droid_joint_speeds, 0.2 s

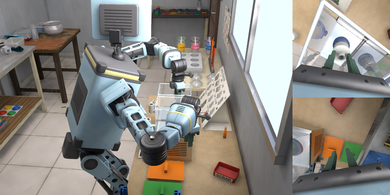R joints 139 96 -111 137 92 -95 42, 300 -404 241, 0 0 -100, 0 -100 0, 29. L joints 123 5 -94 95 100 -86 82, 412 -58 267, -1 0 -100, -14 -99 0, 35. Torso joints 438. Base. Camera -242 -1356 1109, 29 82 -50, 94 -35 -3

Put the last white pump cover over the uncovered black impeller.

[0.02, 0.01, 0.03, 0.01, 0.02, -0.02, 0.00, 0.74, 0.19, 0.00, 0.13, -0.04, 0.18, -0.14, -0.03, 0.68, -0.007, 0.000, 0.000, 0.00]
